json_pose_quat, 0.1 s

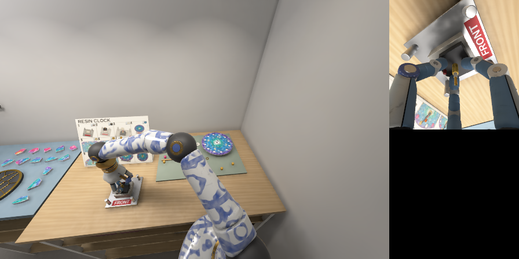R 383 470 77, 0 2 -100, -47 88 2, 26, tips 0 -20 146, 18 11 146, -18 11 146. Base. Camera 25 143 705, 77 -8 -64, -10 -99 0
{"arm": {"position": [0.383, 0.470, 0.077], "rotation": [0.002, -0.242, 0.970, 0.012], "gripper": 0.026, "thumb": [0.000, -0.020, 0.146], "index": [0.018, 0.011, 0.146], "middle": [-0.018, 0.011, 0.146]}, "base": [0.000, 0.000, 0.000]}

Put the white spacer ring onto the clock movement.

{"arm": {"position": [0.383, 0.470, 0.095], "gripper": 0.027, "thumb": [0.000, -0.021, 0.146], "index": [0.019, 0.011, 0.146], "middle": [-0.019, 0.011, 0.146]}}
